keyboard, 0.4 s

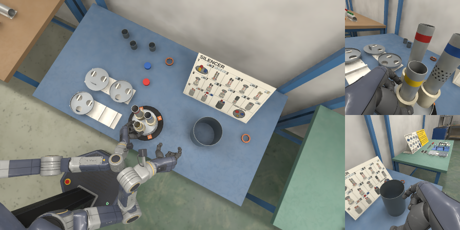R -4 924 27, 13 77 63, 98 0 -21, 45, tips 15 6 125, 15 87 126, 6 43 74, -10 40 66, -21 39 59. L -176 1147 140, 62 69 39, 53 0 -85, 31, tips 15 -16 124, 15 -78 125, 6 -45 62, -10 -43 56, -22 -42 51. Base. Camera 1260, 1 98 18, 100 -1 0

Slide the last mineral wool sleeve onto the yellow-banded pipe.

L> s1 z8 thumb 0 15 1 index -1 -14 1 middle 0 0 1
